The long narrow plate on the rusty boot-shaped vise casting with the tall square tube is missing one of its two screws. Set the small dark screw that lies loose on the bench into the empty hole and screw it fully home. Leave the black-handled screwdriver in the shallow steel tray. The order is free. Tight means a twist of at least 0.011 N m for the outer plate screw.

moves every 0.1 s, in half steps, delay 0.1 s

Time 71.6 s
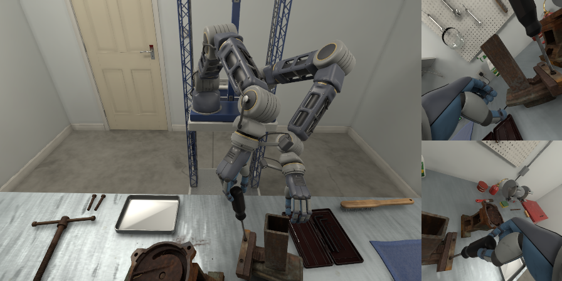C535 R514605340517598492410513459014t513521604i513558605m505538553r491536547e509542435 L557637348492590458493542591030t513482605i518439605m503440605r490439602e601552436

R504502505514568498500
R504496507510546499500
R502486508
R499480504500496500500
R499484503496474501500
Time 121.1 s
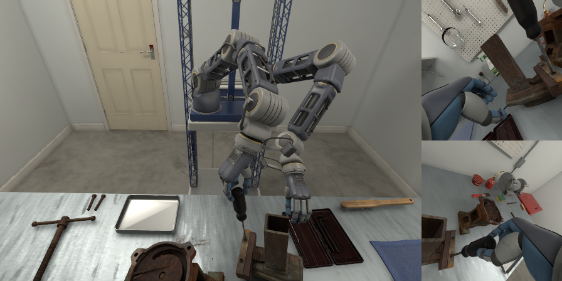C535 R514606340517598495407515467015t514521604i513558605m505538553r491536547e522551433 L557637348492590458493542591030t513482605i518439605m503440605r490439602e601552436

R500496506508544499500
R497484505504520499500
R497478503500496500500
R497484503496474501500
R499494503490452503500 L501498502
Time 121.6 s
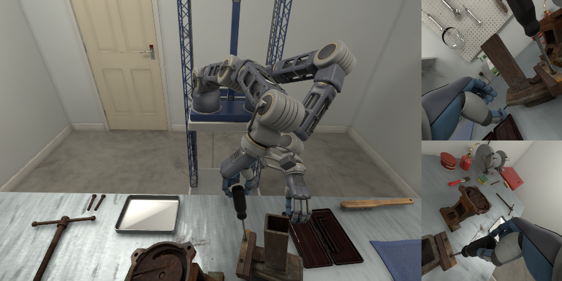C535 R514603340517598495402516488015t514521604i513558605m505538553r491536547e520556430 L557637348492590458493542591030t513482605i518439605m503440605r490439602e601551436

R499496503486432502500
R499496504486420502500
R501496504484410503500
R501498502482400504500t502534485 L499498503
R501498502482402504500
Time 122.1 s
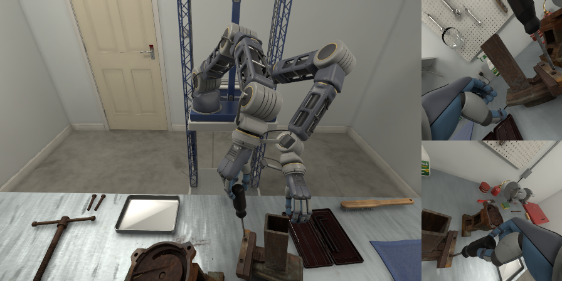C535 R514603340518598496432509427015t514521604i513558605m505538553r491536547e515533443 L557637348492590458493542591030t513482605i518439605m503440605r490439602e601552436

R501498502482410504500
R501498502484416501500
R499496503485420501500
R498494501486422502500e361530480
R500496500486422502500
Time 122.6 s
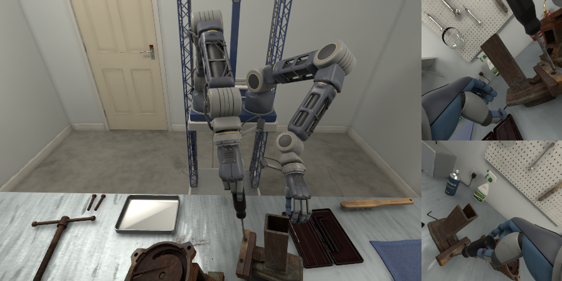C535 R515604341518598496506495400014t513521604i513558605m505538553r491536547e485531442 L557637348492590458493542591030t513482605i518439605m503440605r490439602e601552436

R498496501485416501500 L501498502
R496494501485410501500
R494494500484404501500
R496498501482400502500
R497502503484416501500
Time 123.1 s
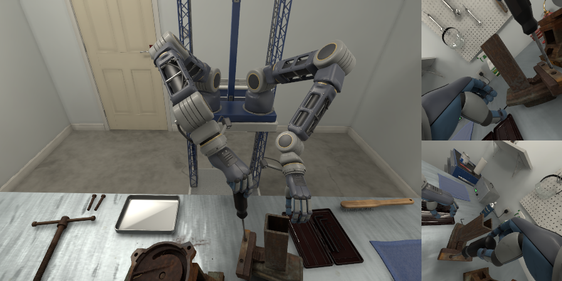C535 R515603340518598497582483445015t513521604i513558605m505538553r491536547e463555432 L557637348492590458493542591030t513482605i518439605m503440605r490439602e601552436

R499502504490440501500
R501500504494470502500
R501500504498490501500
R499498503
L499498503
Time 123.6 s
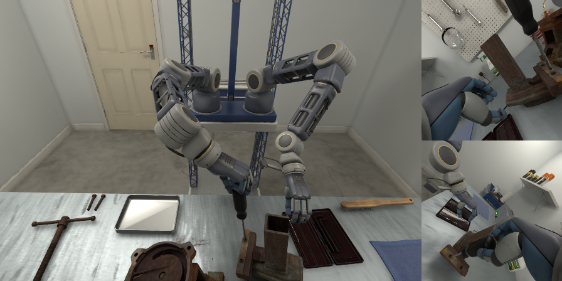C535 R515604341518598497594482470014t513521604i513558605m505538553r491536547e467564427 L557637348492590458493542591030t513482605i518439605m503440605r490439602e601552436

hold
hold
L501498502
hold
hold
R501498504e492518496
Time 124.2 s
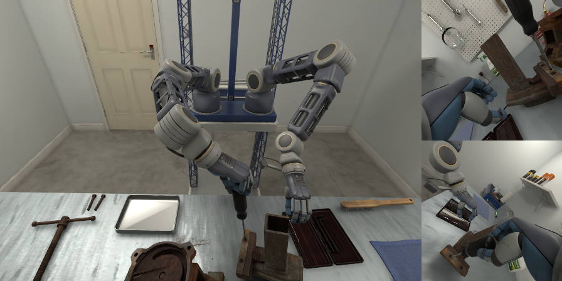C535 R515604340518598497594482470014t513521604i513558605m505538553r491536547e467564427 L557637348492590458493542591030t513482605i518439605m503440605r490439602e601552436

Re487528494
R499498503e490528495
Re494526494
Re494528494
Re496528493
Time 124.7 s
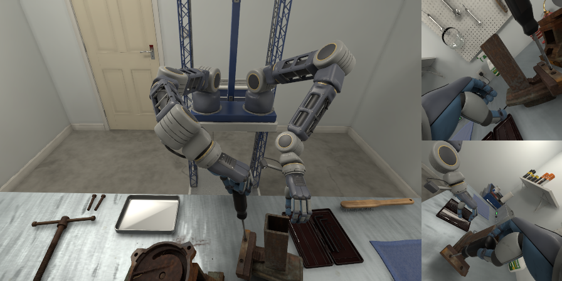C535 R515604341518598497594482470014t513521604i513558605m505538553r491536547e464570426 L557637348492590458493542591030t513482605i518439605m503440605r490439602e601552436

Re498526494
hold
hold
hold
hold
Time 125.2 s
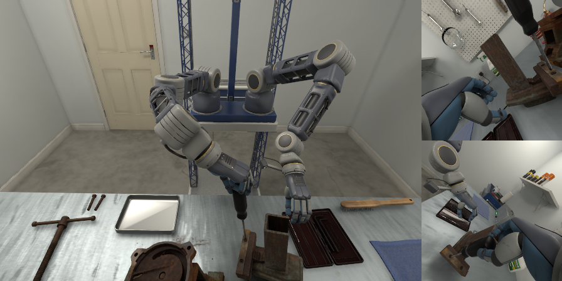C535 R515604341518598497594482470014t513521604i513558605m505538553r491536547e463574425 L557637348492590458493542591030t513482605i518439605m503440605r490439602e601552436

R500502506
R501506508
R502510506
R503510503500502500500
R503506503504520499500
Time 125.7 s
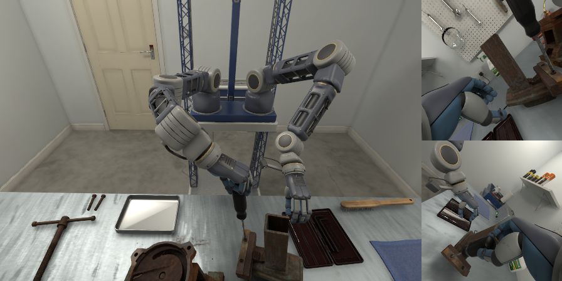C535 R515606341518598497594482470014t513521604i513558605m505538553r491536547e462574426 L557637348492590458493542591030t513482605i518439605m503440605r490439602e601552436

R501500504508540498500
R501500502511564496500
R501500502514584498500e472410543
R501502502516592497500
R501504502515590495500
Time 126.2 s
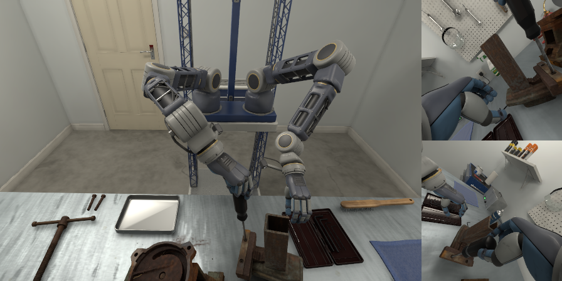C535 R515606341518598496565485426014t512521604i513558605m505538553r491536547e455556435 L557637348492590458493542591030t513482605i518439605m503440605r490439602e601552436

R501504502517590494500
R499504503518590496500 L501498502
R500504500518592496500
R500504500518598496500
R501502502518604498500
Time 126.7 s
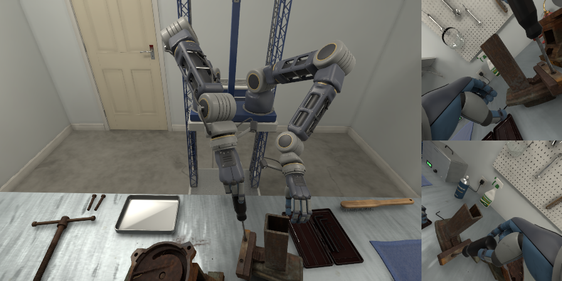C535 R515606340520598496488498401014t512521604i513558605m505538553r491536547e485532441 L557638348492590458493542591030t513482605i518439605m503440605r490439602e601552436

R501502502518608498500t506534485e610516483
R503502501520608498500 L499496503
R503502503518602498500
R504502505518596496500
R504502505516582497500
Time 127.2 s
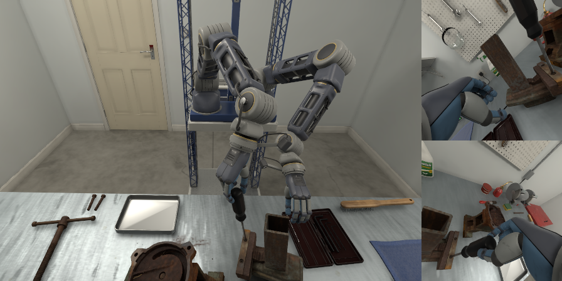C535 R514606340518598493413513452014t513521604i513558605m505538553r491536547e507543433 L557637348492590458493542591030t513482605i518439605m503440605r490439602e601551436

R504502505512564498500
R504496505508542499500
R502484506506520500500
R501480504503494501500 L501498502
R501486504496470501500
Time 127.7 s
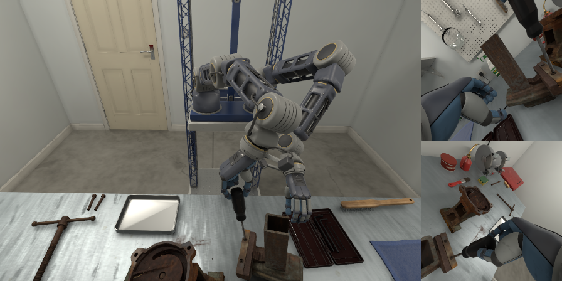C535 R514604340517598494402516493014t514521604i513558605m505538553r491536547e512557427 L557637348492590458493542591030t513482605i518439605m503440605r490439602e601551436

R499494504490448501500
R501496504486430502500e459404547
R503496503484416503500
R503496503484406503500
R501496504482398504500
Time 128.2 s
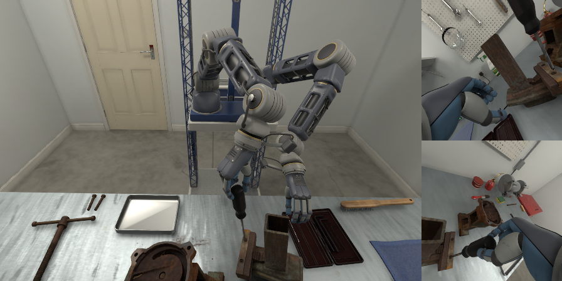C535 R514604340518598494423510438015t514521604i513558605m505538553r491536547e501535439 L557637348492590458493542591030t513482605i518439605m503440605r490439602e601551436

R501498504482394504500
R501500504482396502500
R501498502482402502500e372528493
R501498502484408501500
R501496502484410501500
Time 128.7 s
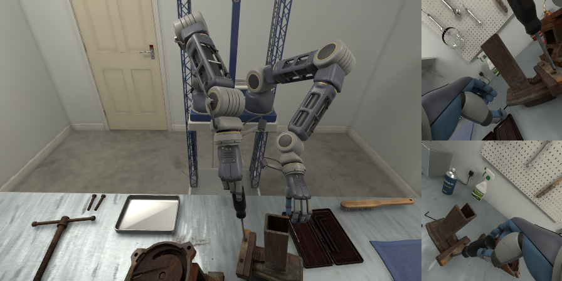C535 R515604341518598496504495400015t514521604i513558605m505538553r491536547e473536441 L557637348492590458493542591030t513482605i518439605m503440605r490439602e601552436

R498494501484410501500
R496494501484410501500
R496496501484408501500
R499498503484406501500
R499500503486418502500
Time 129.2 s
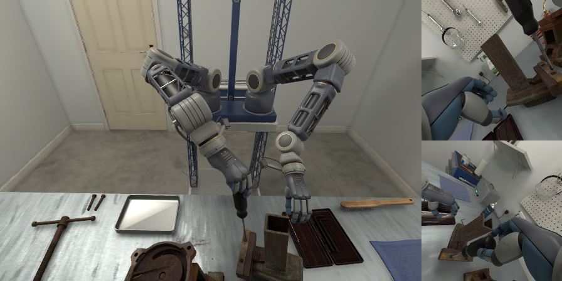C535 R515603341519598497576484437015t514521604i513558605m505538553r491536547e456565431 L557637348492590458493542591030t513482605i518439605m503440605r490439602e601551436

R501502504488440502500
R501500504492466502500
hold
R501498504500498500500 L501498502
hold
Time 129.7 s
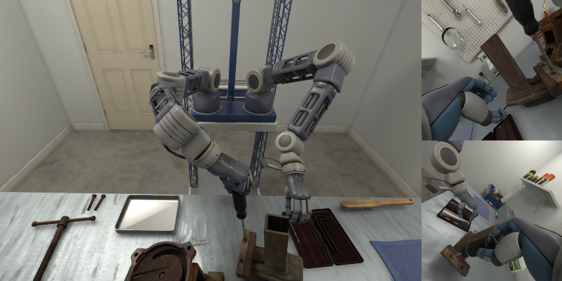C535 R514604341518598498594482471015t514521604i513558605m505538553r491536547e464572425 L557637348492590458493542591030t513482605i518439605m503440605r490439602e601551436

hold
hold
R501500502
R503506501
R503510501
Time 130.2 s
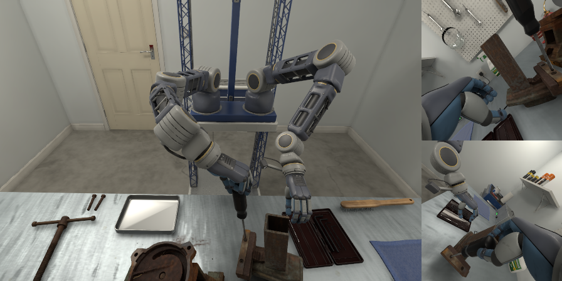C535 R515604341519598498594481471015t514521604i513558605m505538553r491536547e464572425 L557637348492590458493542591030t513482605i518439605m503440605r490439602e601552436

R503510503500504500500
R501506504502520499500
R499502504506540498500e452482522
R501500502512564498500
R501500502516584497500
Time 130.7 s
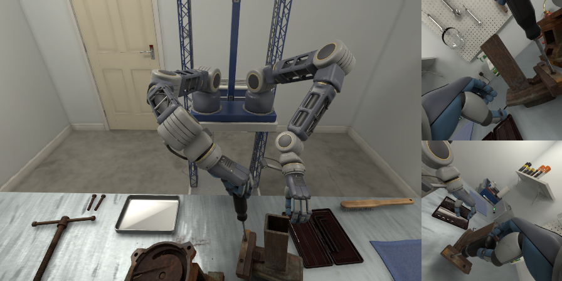C535 R515606341519598497586482452014t514521604i513558605m505538553r491536547e456567430 L556637348492590458493542591030t513482605i518439605m503440605r490439602e601552436

R501502504516592497500
R501504504516592497500
R501504504516590497500 L501498502
R499506503516590497500
R499506503516592497500
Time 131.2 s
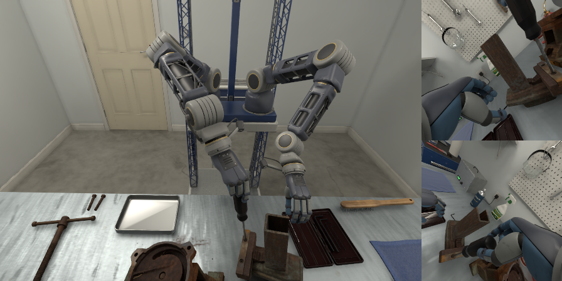C535 R515606341519598496522492403014t514521604i513558605m505538553r491536547e472537440 L557637348492590458493542591030t513482605i518439605m503440605r490439602e601552436

R499504503518598496500e640456509
R501502504518604496500
R501502502518608498500
R503502503520608498500
R503502503518602498500 L499496503
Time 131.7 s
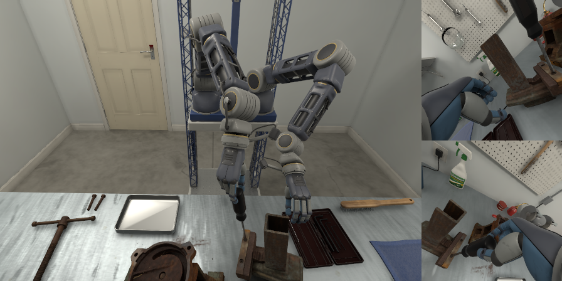C535 R514606340519598494435508424015t514521604i513558605m505538553r491536547e502535439 L557637348492590458493542591030t513482605i518439605m503440605r490439602e601552436

R504502505518596498500
R504502505516584497500
R504502505512566498500
R504496505508542499500
R502484506506518500500
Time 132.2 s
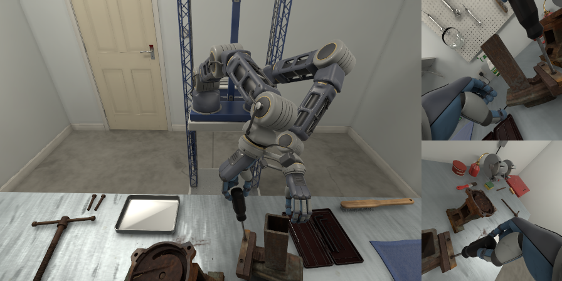C535 R514606340517598493402516489014t514521604i513558605m505538553r491536547e512556428 L557637348492590458493542591030t513482605i518439605m503440605r490439602e601551436

R499480504502494499500
R499486504496470501500
R499494504490448503500e473414538
R501496504486428502500 L501498502
R501496502484416503500
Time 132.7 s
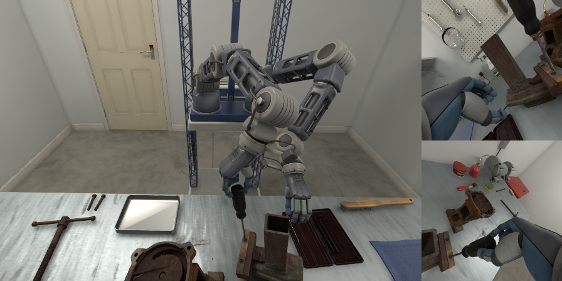C535 R514604340517598494407514467015t514521604i513558605m505538553r491536547e508542434 L557637348492590458493542591030t513482605i518439605m503440605r490439602e601551436

R501496504484406503500
R503498503482398504500
R501498502482396502500
R501498502482396502500
R501498502482402502500e369524492
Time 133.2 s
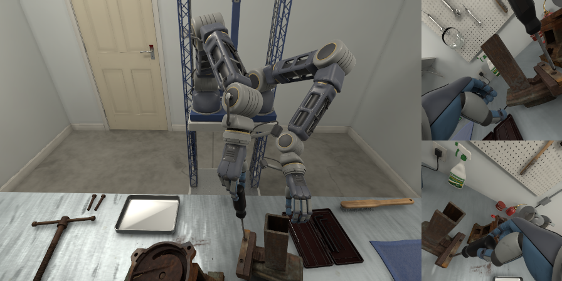C535 R514604341519598496468502405015t514521604i513558605m505538553r491536547e488530442 L557637348492590458493542591030t513482605i518439605m503440605r490439602e601551436

R501498502482408502500
R500496500484410501500
R498494501484408501500
R496494499484406501500
R496496499484404501500
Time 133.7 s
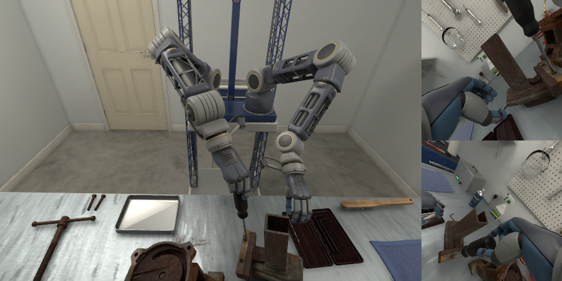C535 R515604341518598496551487415015t514521604i513558605m505538553r491536547e457553436 L557637348492590458493542591030t513482605i518439605m503440605r490439602e601551436

R497498503484406501500
R499502504486422502500
R501502504488442502500 L501498504
R501500504494468502500
L501498502
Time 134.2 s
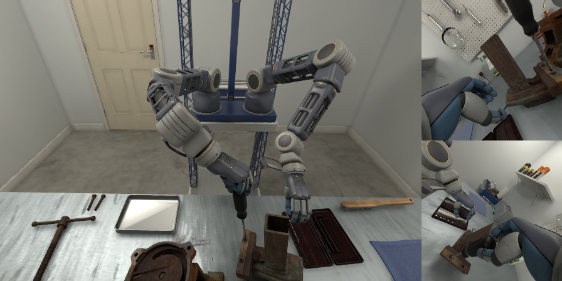C535 R515604341519598497593481469015t514521604i513558605m505538553r491536547e463571426 L556637348492590458493542591030t513482605i518439605m503440605r490439602e601551436

hold
hold
R501498502
hold
hold
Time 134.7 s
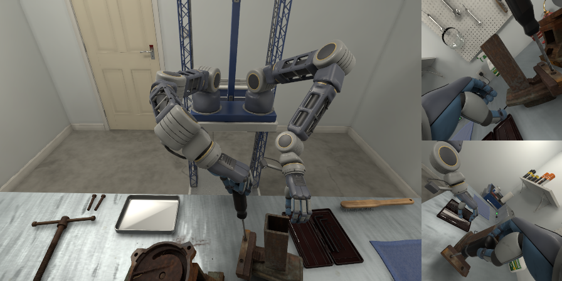C535 R515604341518598498594482470015t514521604i513558605m505538553r491536547e464571426 L557637348492590458493542591030t513482605i518439605m503440605r490439602e601551436

hold
R501500502
R503504501
R503510501
R503512503500502500500
R501506504504520499500
R499502504506542498500e451480522
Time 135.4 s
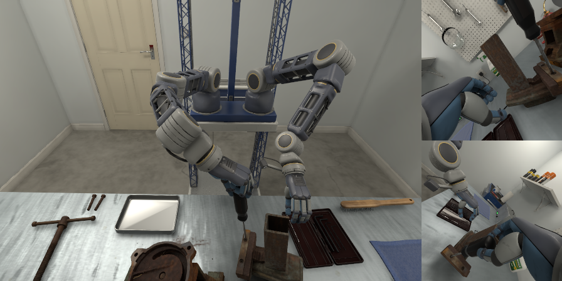C535 R516606340519598498593482468014t514521604i513558605m505538553r491536547e462571426 L556637348492590458493542591030t513482605i518439605m503440605r490439602e601551436

R499502503510566497500
R501502502513586496500
R501502504518594496500
R501504504518592496500t502534485
R499506504516590497500 L501498502
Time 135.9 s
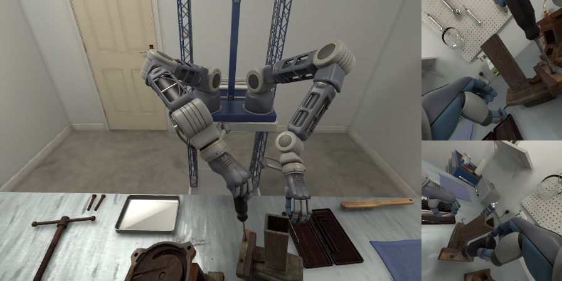C535 R516606340519598497551487415014t514521604i513558605m505538553r491536547e460548437 L557637348492590458493542591030t513482605i518439605m503440605r490439602e601551436

R497506505514590498500
R497506503516590497500
R499504503518596496500
R499502503518604496500e630490500
R499502504518608498500t506534485
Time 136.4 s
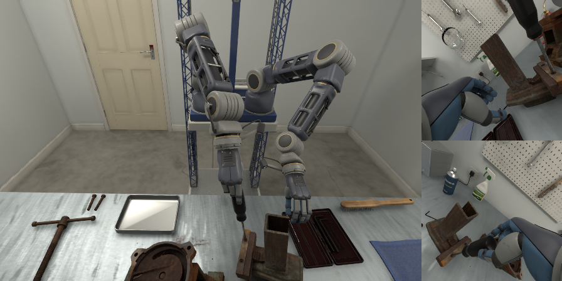C535 R515606340519598495470501405014t511521604i514558605m505538553r491536547e494531441 L557637348492590458493542591030t513482605i518439605m503440605r490439602e601552436

R499502503518608498500
R501502504518604498500 L499498503
R501502504516596499500
R501502504514582498500
R504502505512566498500
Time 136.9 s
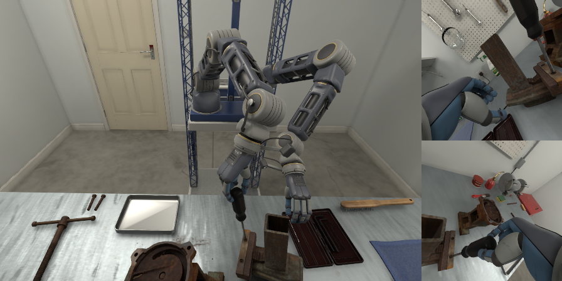C535 R514606340517598494407514467014t512521604i514558605m505538553r491536547e511547432 L557637348492590458493542591030t513482605i518439605m503440605r490439602e601551436

R502496506510544499500
R499484504
R497480503500494500500t507534485i505467485
R497484503494472502500
R499494503490450503500 L501496502
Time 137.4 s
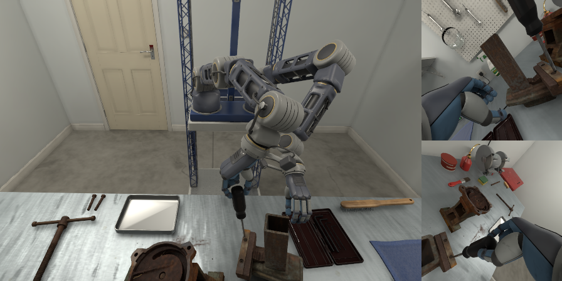C535 R514604340517598494402516488014t514521604i513558605m505538553r491536547e513552429 L557637348492590458493542591030t513482605i518439605m503440605r490439602e601551436

R501496504486430502500e467406548
R501496504484416503500 L501498502
R501496504482404504500t501534485
R501498504482396504500
R501498504482396504500 L499498503
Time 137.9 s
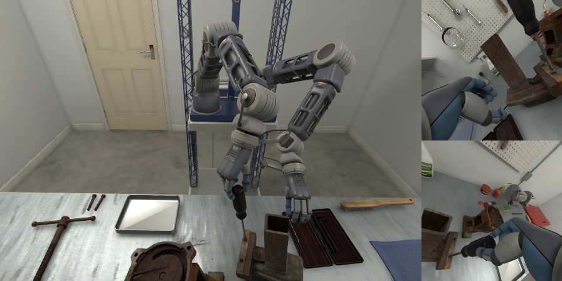C535 R514604340517598494436507424014t517521604i512557605m505538553r491536547e500531441 L557637348492590458493542591030t513482605i518439605m503440605r490439602e601551436

R503498501482398504500
R503498501482404502500e367522491
R500498500484410501500
R498496501485412501500t500534485
R498494501484410501500
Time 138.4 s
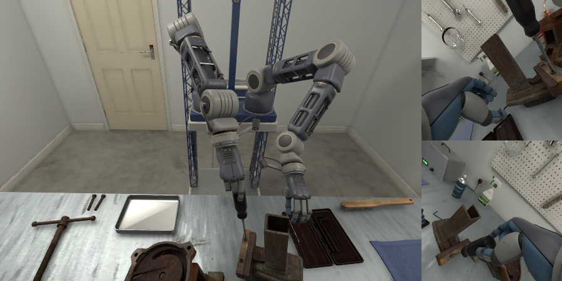C535 R515604341518598496519492402014t516521604i512557605m505538553r491536547e468539440 L557637348492590458493542591030t513482605i518439605m503440605r490439602e601551436

R496494501484406501500 L501498502
R496494501484404501500
R496498501484404501500
R499502503485420501500
R501504504490440501500
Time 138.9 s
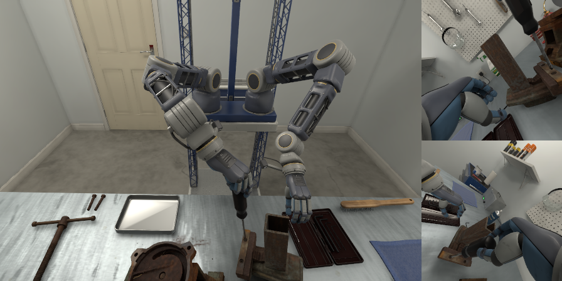C535 R515603341519598497585482451014t515521604i512558605m505538553r491536547e459568428 L557637348492590458493542591030t513482605i518439605m503440605r490439602e601551436

R501500504494466502500
hold
Rt500534485i506466484 L499498503
R499498503
hold
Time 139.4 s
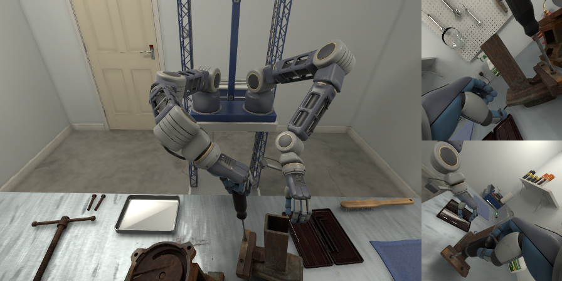C535 R515604341519598498594481471014t513521604i513558605m505538553r491536547e464571426 L556637348492590458493542591030t513482605i518439605m503440605r490439602e601551436

hold
R501500504 L501498502
R504504505t508533486
R504508505
R501510504500504500500
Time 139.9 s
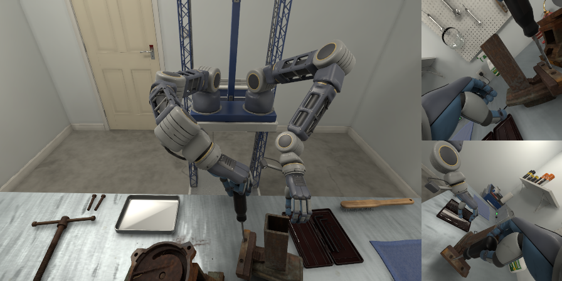C535 R515605341519598497594481470014t508522604i514558606m505538553r491536547e463571426 L557637348492590458493542591030t513482605i518439605m503440605r490439602e601551436

R501506502504520499500
R501504502508540498500t509533486i504466484
R501504502512566498500e452450539
R501504502516588497500
R503506503516594497500
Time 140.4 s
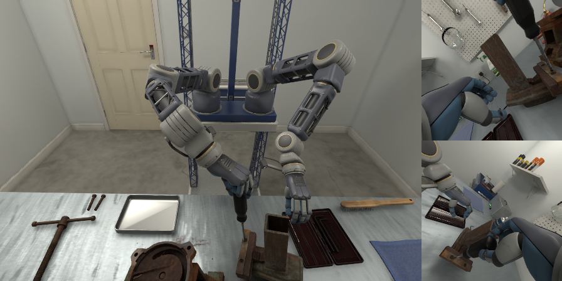C535 R515606341519598497576483438014t511521604i514558606m505538553r491536547e455560433 L557637348492590458493542591030t513482605i518439605m503440605r490439602e601551436

R501508504516592497500
R499508504516590497500
R499508503516588497500 L501498502
R499508503516586497500
R497508503518592496500
